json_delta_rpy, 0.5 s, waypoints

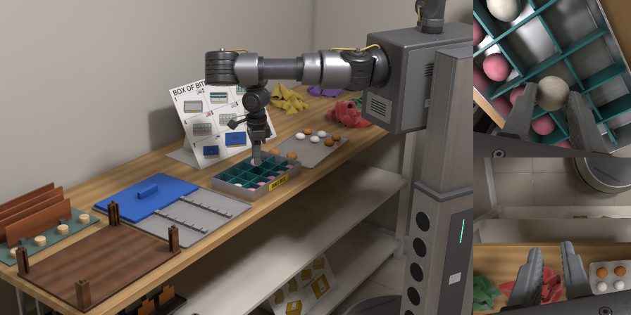R 381 -279 317, 1 0 -100, -62 78 0, 20. L 356 425 86, 0 0 -100, 94 -33 0, 32. Camera -1438 1388 991, 82 -41 -41, -45 -89 -1

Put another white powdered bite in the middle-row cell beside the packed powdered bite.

{"right": {"position": {"x": 0.1, "y": -0.2, "z": -0.1}}, "left": {"position": {"x": -21.9, "y": 41.6, "z": -23.7}, "rotation": {"roll": 0.2, "pitch": 0.1, "yaw": 0.1}, "grip": 0.28}}
